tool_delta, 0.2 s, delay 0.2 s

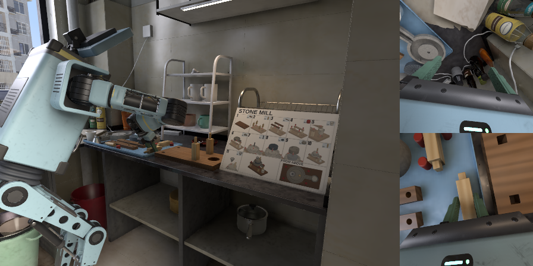R -254 343 1260, 30 86 42, 81 0 -58, 32. L -705 83 1713, 17 91 38, -14 -36 92, 110. Base. Camera 363, 0 19 98, 100 -1 0

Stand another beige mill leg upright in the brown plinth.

R498501502499499500468 L500500500
